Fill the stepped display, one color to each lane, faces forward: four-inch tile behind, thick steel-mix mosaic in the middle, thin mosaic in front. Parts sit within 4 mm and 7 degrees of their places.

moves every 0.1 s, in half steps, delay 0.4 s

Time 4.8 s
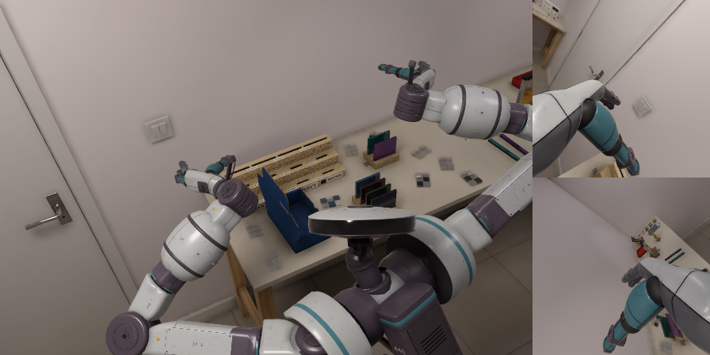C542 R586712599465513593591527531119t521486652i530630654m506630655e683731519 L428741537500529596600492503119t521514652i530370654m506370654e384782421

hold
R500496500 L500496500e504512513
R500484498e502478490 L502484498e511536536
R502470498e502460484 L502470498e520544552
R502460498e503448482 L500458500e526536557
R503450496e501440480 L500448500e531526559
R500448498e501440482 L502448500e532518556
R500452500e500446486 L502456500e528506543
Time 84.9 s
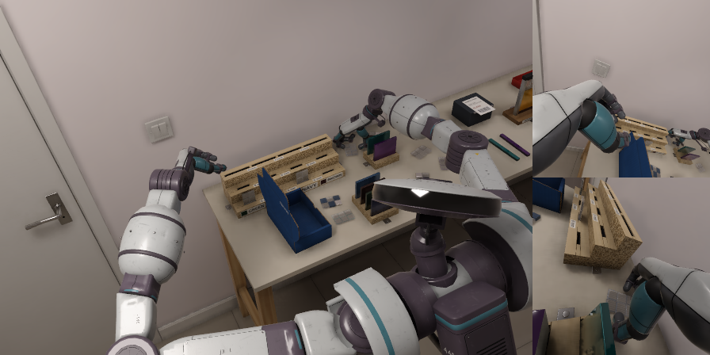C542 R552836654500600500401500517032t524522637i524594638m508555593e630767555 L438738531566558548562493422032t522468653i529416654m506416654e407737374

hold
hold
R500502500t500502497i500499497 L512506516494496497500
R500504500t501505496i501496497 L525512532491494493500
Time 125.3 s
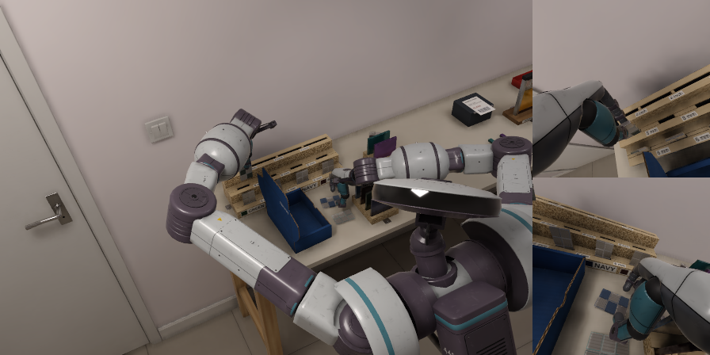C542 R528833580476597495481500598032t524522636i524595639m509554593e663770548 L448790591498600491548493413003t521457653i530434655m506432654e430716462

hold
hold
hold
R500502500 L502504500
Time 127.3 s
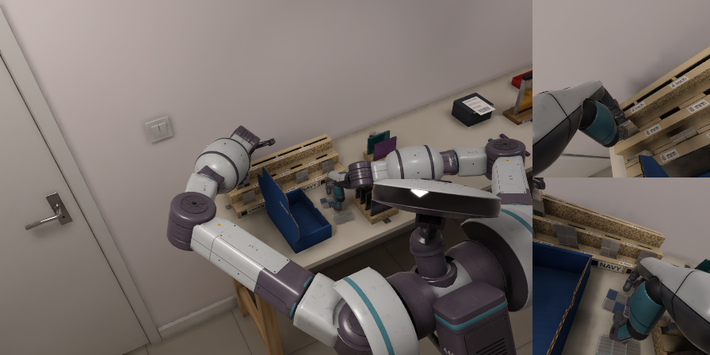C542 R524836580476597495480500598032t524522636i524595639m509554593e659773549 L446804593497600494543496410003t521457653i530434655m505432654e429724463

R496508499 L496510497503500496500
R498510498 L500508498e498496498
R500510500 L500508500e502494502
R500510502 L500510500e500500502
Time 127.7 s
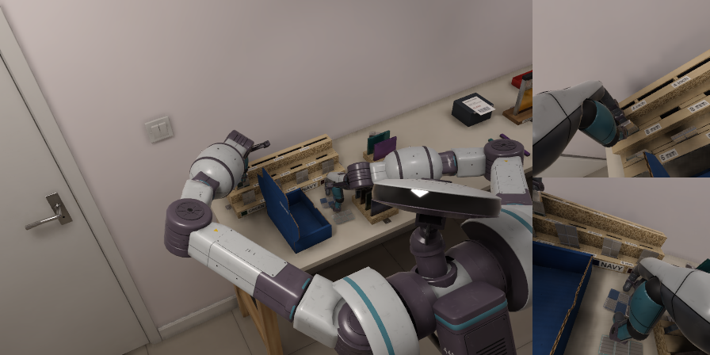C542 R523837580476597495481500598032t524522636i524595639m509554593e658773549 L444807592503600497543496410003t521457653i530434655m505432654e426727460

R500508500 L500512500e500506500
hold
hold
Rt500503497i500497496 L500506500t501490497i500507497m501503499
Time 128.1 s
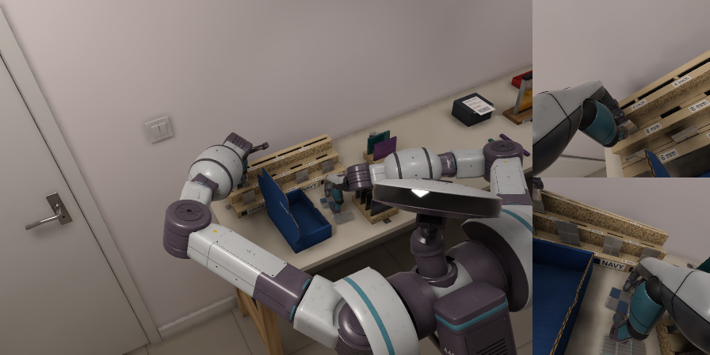C542 R523838579476597495481500598032t524522636i524595639m509554593e657774549 L444807592504600498543497410003t521457653i530434655m505433654e426727460

R500504502t500505497i501494496 L500502500t500498500i500501500m500501500
R500504502 L500502500t500501500i500499500m500499500
Ri501496500 L502500498
Rt500498502i500499500 L502494498t500500499i500499500m500498500
R498500500t500500501i500498499m500500498 L500484498t500500499i500499500
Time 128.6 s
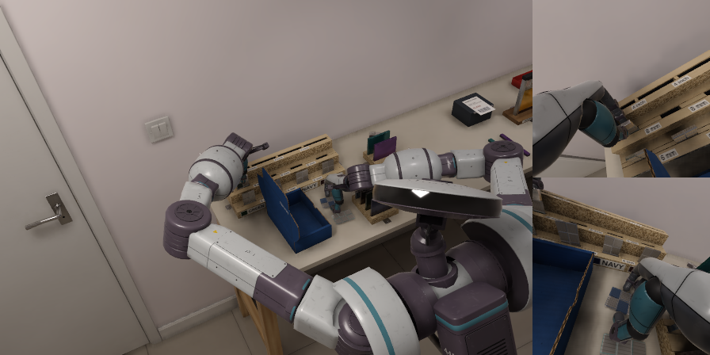C542 R523838579476597496481500598031t524522636i524594638m509554593e657775549 L444807592504600498543497410003t521457653i530434655m505433654e425728459

Rt500503500i500495498m500499496 L500468498498498498500t500503500i500496500m500496500
Rt501505500 L503456496497494493500t500508500i500488499m500491500
Rt501504499i501496500m500500496 L510448498496488485500t500510500i500485500m500488500e504480501
Rt501505498m500500496 L523446497493482479500t500509500i500487500m500489500e508478503
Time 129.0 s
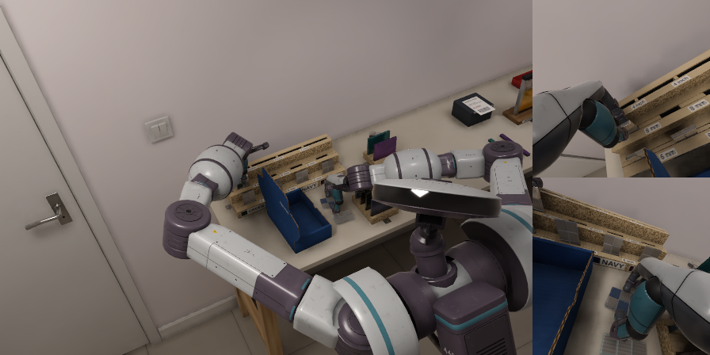C542 R523839579476597495481500598026t524525634i525590635m509554593e657775548 L444807592504600497543496410007t521459653i530432655m505431654e425727459

Rt500504498m500500496 L546456501492480474500t500505500e514480514
Rm500500497 L568474504490478472500t500501500
R500498500t500503499i500496499m500501498 L580480508490476470500t500499500
R500492500e504490501 L582484509488476470500
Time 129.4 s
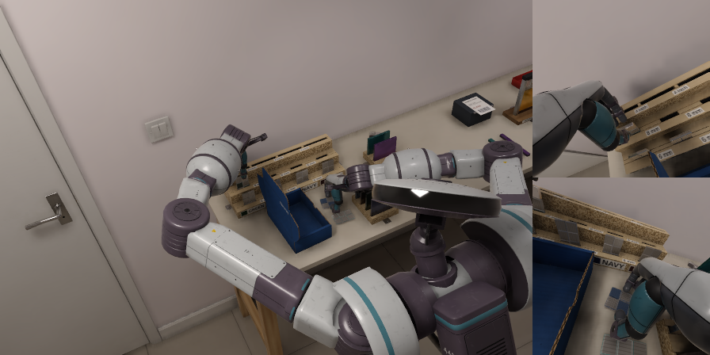C542 R523839579476597495481500598025t524526634i525589634m509554589e657775549 L446798591510599496547492412023t521465653i530422655m505423654e425724458

R500476500502500502500e506484501 L584484507488476470500
R502460500505500509500e517486497 L584484507490478470500
R510444504507504517500e534488491 L584488505490478472500
R518426513510506524500t501505499i501494499m500500499 L584484505490476472500
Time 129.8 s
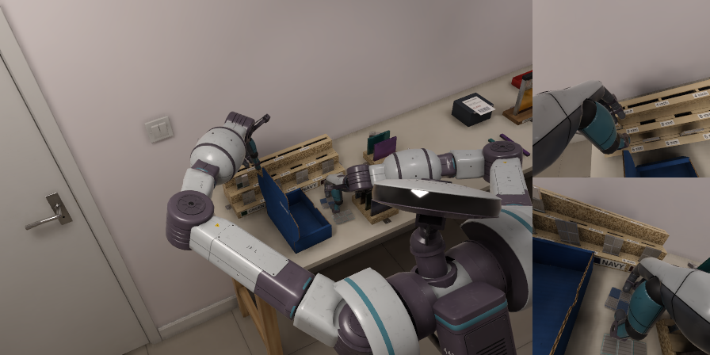C542 R523839579476597495481500598024t524527633i525589635m509554584e657775549 L460791591531595493558476422033t521470653i530415655m505416654e429722462

R529418525514506528500 L586484505490476470500
R539418538514506530500t501506498i501493498m500501497 L584486505490476470500e515502519
R544418545514506530500 L584486505490478470500e515502519
R547416548515506533500t500507498i501492498m500501497 L586486505490478470500e514506516
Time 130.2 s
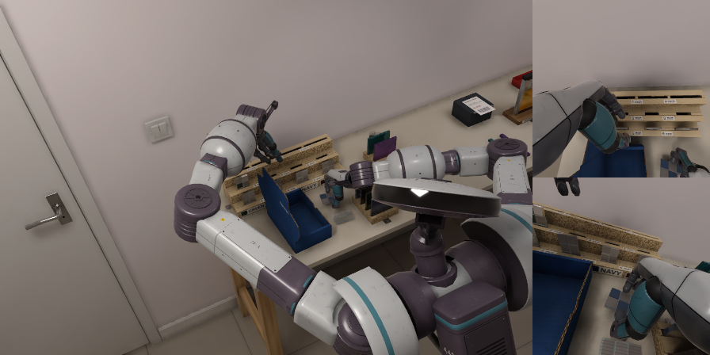C542 R523830580470595499482495598025t524527634i525589635m509555584e661772548 L479787593552585493563457436033t521469653i530415655m505416654e433722468

R546420545515508533500 L584488505490476470500
R544426545514508530500e556492468 L584490505490476470500
R533440537510504524500 L580498506492478470500
R523460524507502517500 L572512507492480474500
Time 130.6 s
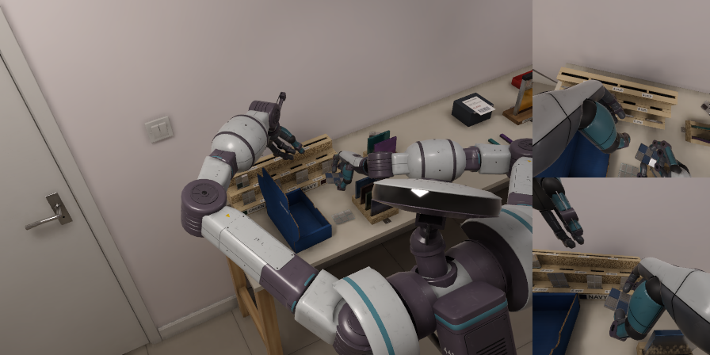C542 R530812588450586510489482598025t525527634i525588636m509555581e676769542 L499783594570572499562439451033t521469653i530415655m505416654e436723472

R510482512 L552518506493486481500
L534518503496490485500e505514509
L516510500
L504504499
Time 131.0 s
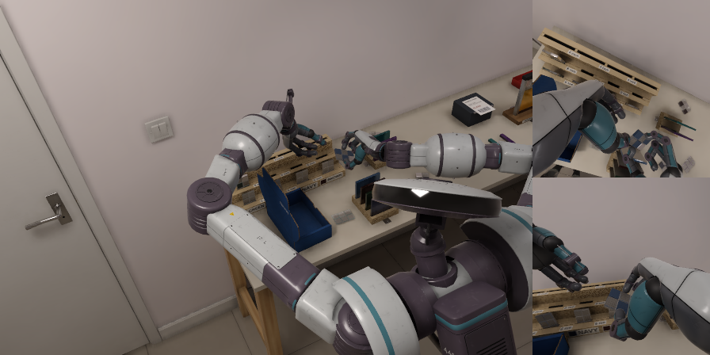C542 R538795598434572521499471596025t525527634i525588636m509556580e688767535 L518781595583555508554423466033t521469653i530415655m505416654e439726476

hold
hold
L510510504492498497500t500499500i500503499m500502500
L520520503486494496500t500496500i500506499m500505500
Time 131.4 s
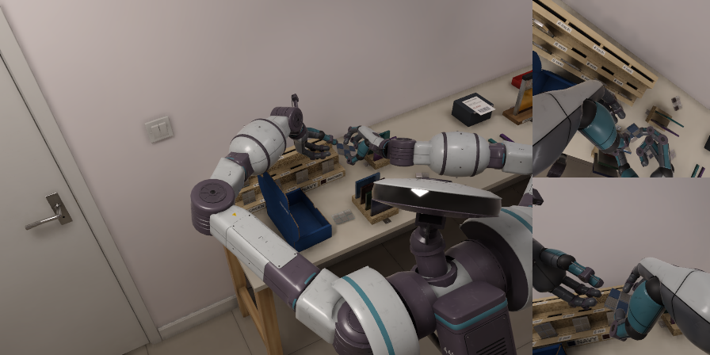C542 R540793599432570522500470595025t525527634i525588636m509556580e689767534 L527784596588546514548416474033t521469653i530415655m505416654e440729478

L528522504488496496500i500506500
L528516504492498497500t500496500m500505500
L526512504t500496500i500504500m500505500
L520510503498498500500i500505500m500505500
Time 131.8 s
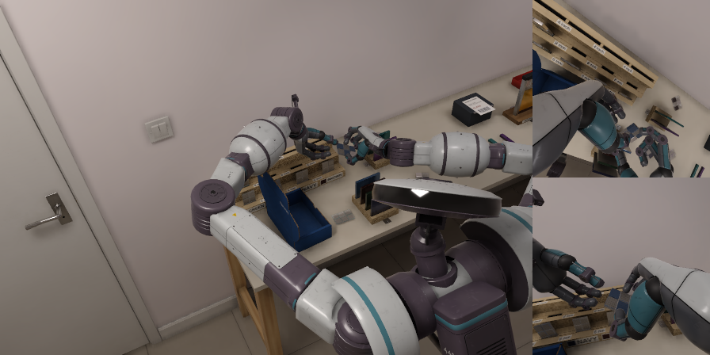C542 R540793599432570522500470595025t525527634i525588636m509556580e689767534 L527784597588546513548416476032t521469653i530416655m505417654e441730479

L512506502t500497500i500505500m500505500
Lt500496500i500505500m500505500
Li500505500m500505500
Lt500496500i500505500m500505500
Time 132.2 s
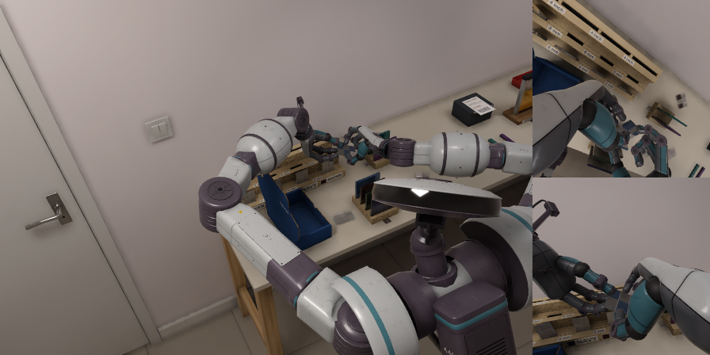C542 R540793599432570522500470595025t525527634i525588636m509556580e689767534 L533788597589545512546413482021t521464653i530422655m505423654e445732483

Lt500496500i500505500m500505500
Lt500496500i500506500m501500500
Lt500499500i500501499m501501499
Lt501494498i500504498m501503498
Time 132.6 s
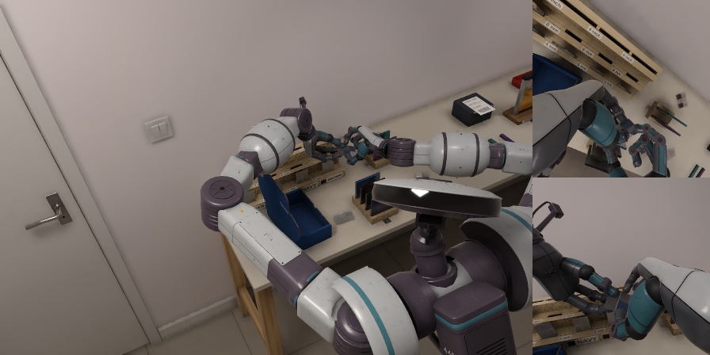C542 R540793599432570522500470595025t525527634i525588636m509556580e689767534 L535789598589545513546413483011t521460653i530428655m505429655e446732484

Lt501488496i500508496m500506497
Lt502484495i500511496m500506498
Lt501486495
R500500500 Lt501486495m500506497
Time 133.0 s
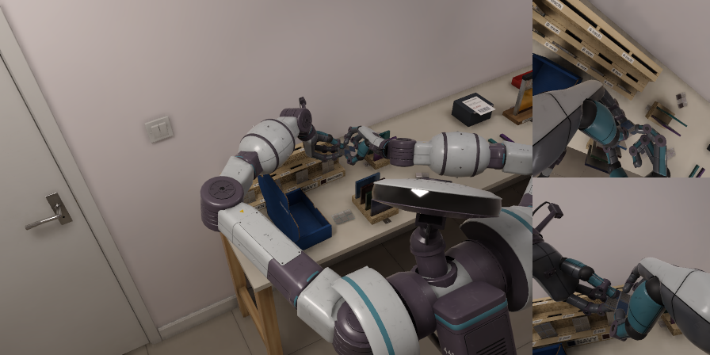C542 R540793599432570522500470595025t525527634i525588636m509556580e690767534 L534789598589545513546413483006t521458653i530432655m506431655e445732484

Li499510496m500506497
hold
Lm501506498
Rt500505499i501494498m500500499
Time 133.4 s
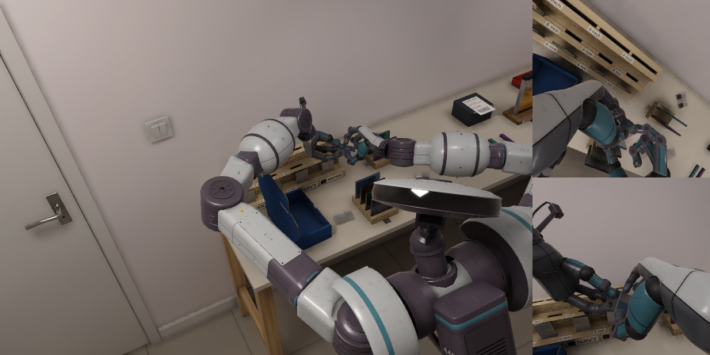C542 R540793599432570522500470595025t525527634i525588636m509556580e689767534 L535789598589545513546413483004t522456653i530433654m506432654e446732484

Rt500502499i500498499
Rt500499500i500501500m500500501
Rm500500501
Rt500498500i500501500
Rt500498500i500502500
Rt500496502i499504500
Rt499496504i498506503m500499504
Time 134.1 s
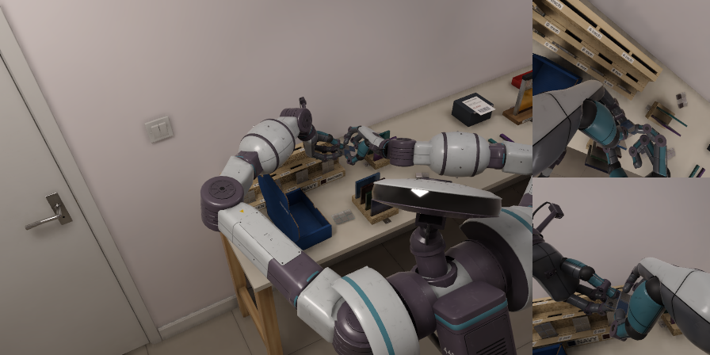C542 R540793599432570522500470595025t525527634i525589636m509556579e689767534 L535789598589545513546413483003t522456652i530433654m506432654e446732484

Rt500497503i499504503m500499507
Rt500499501m500500507
Ri500499500m500500507
Rm500500506
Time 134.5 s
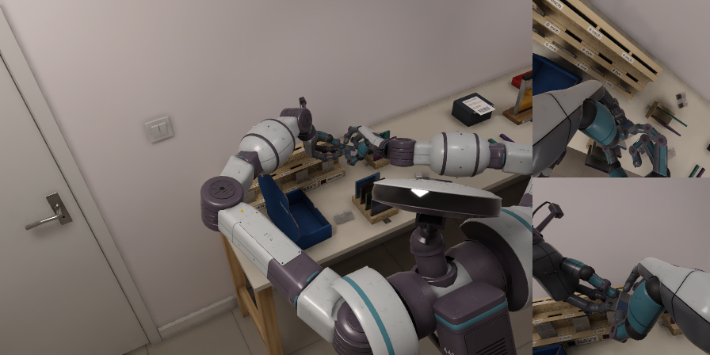C542 R540793599432570522500470595029t524524634i525591636m509556580e689767534 L535789598589545513546413483003t522456652i530433654m506433655e446732484

Rt499500500
R506496499 L494496499t502485495
R516492498m499500501 L486492498
R532490501500494498500 L470484495501504504500e492482489
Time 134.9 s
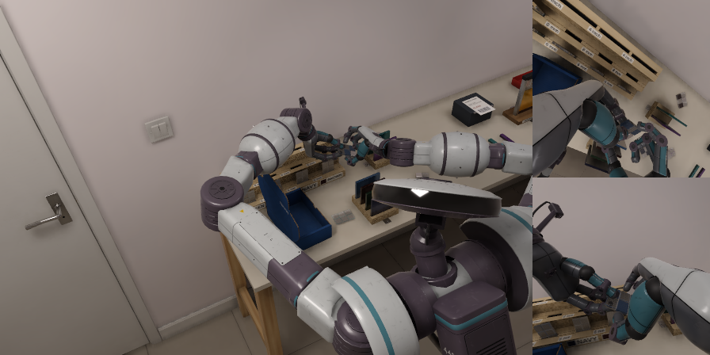C542 R540793599432570522500470595033t524521637i524595639m509555588e689767534 L535789598589545513546413483003t522456652i530433654m506433655e446732484

R548490501499484496500 L457476493502510510500e492478489
R562488504499474492500 L448472496505516517500e494474489
R568492504498468490500 L448482498507520523500
R564486508498468490500 L453484503507520523500
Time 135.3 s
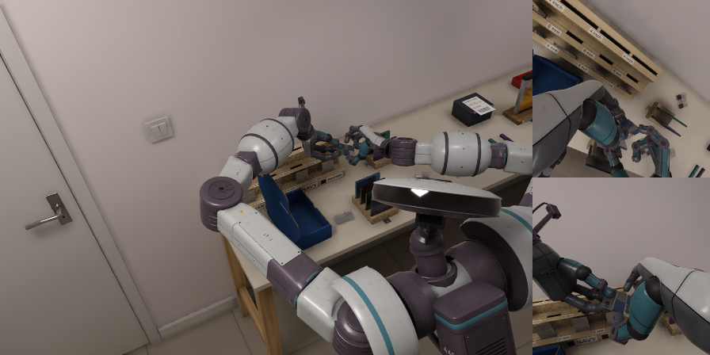C542 R541792599432570522500470595033t524521636i524594639m509555592e691767533 L533788598589545513546413483003t522456652i530433654m506433655e445732483

R555488509497470491500 L461498504505518523500
R551488508497472491500 L465504507505518521500
R549488508497472491500 L467502507505516519500
R547490507497474493500e517474484 L467502505505516519500
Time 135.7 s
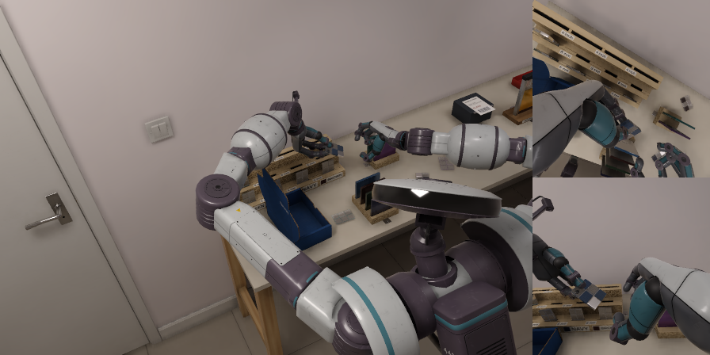C542 R553790599433574511483470594033t523521637i524594639m508555592e702758525 L522784596584555505554420474003t522456652i530433654m506433655e444726481

R551492508497472493500 L467500505507518521500
R556494507499470492500 L465500505507518523500
R560496507500468490500e505512493 L463500506507520523500e508476499
R564498508498466490500 L461502506506522525500e510478504
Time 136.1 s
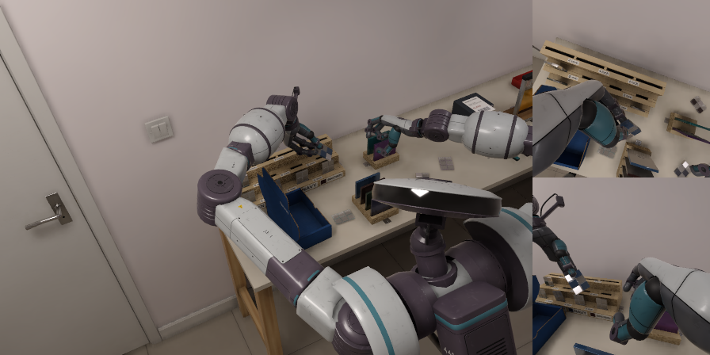C542 R565788600438578496462473588033t523521637i524594639m508555592e708751520 L514784597574567497561430463003t522456652i530433654m506433655e445724481

R566498508496464489500 L458502508508522528500e506480499
R568498508498462490500 L455506505508522528500
R568502506498462488500 L455504505508524528500
R566512508498464488500 L455500505508522528500
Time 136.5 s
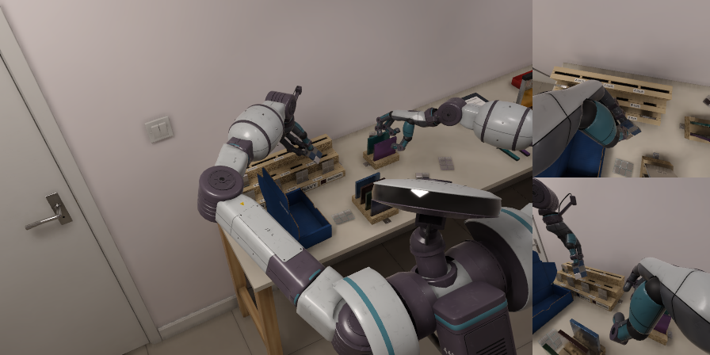C542 R577787602445582484443476578033t523521637i524594639m508555592e711750517 L505785598561578491566443451003t522456652i530433654m506433655e446720482

R560532507498468490500 L457502505508522528500
R552562506496472489500 L457504505508524528500
R545584507498474490500 L457506503508524528500
R542596506497474491500e476520523 L457504503508522528500e494482489
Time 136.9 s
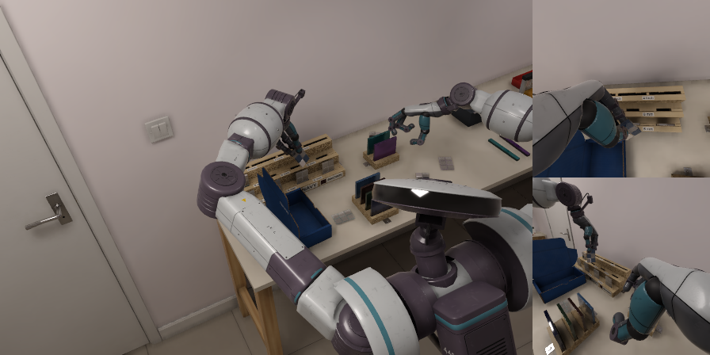C542 R593787603458586470422483561033t523521637i524594639m508555592e710752518 L495786599542590486566459436003t522456652i530433654m506433655e447717481

R540598504497474491500e475522520 L457504505508522526500
R538594504500476490500e472524522 L461508504508524526500
R532594501500476490500e470526524 L465520503506522525500
R521586497497476491500e468522523 L475536506507518523500
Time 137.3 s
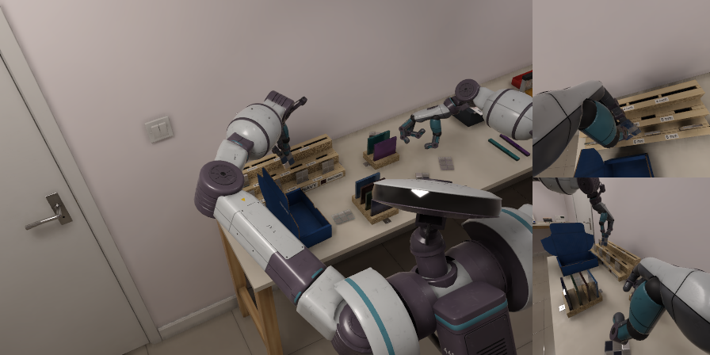C542 R605799604471588462410489543033t523521637i524594639m508555592e706755522 L484787600520597486560477423003t522456652i530433654m506433655e446715480

R509574493497478491500 L487550508505516519500
R501552494499484492500 L495544507504512513500
R499534496501490494500 L499530506503506509500
R499514496500494498500 L502512500
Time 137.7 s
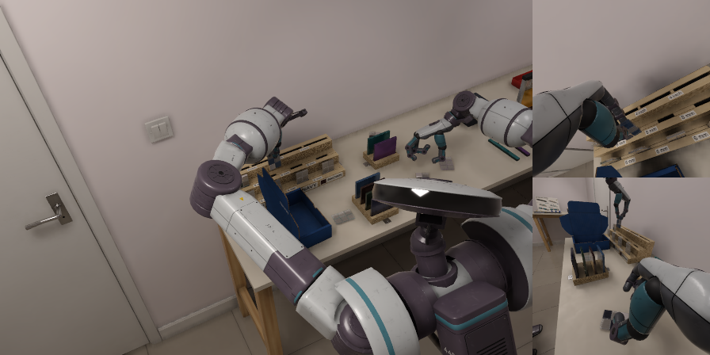C542 R614820604483589457403494526033t523521637i524594639m508555592e701760526 L474790602499600490548492413003t522456652i530433654m506433655e445712478

R500502498 L502502498
hold
hold
L498502502500502500500
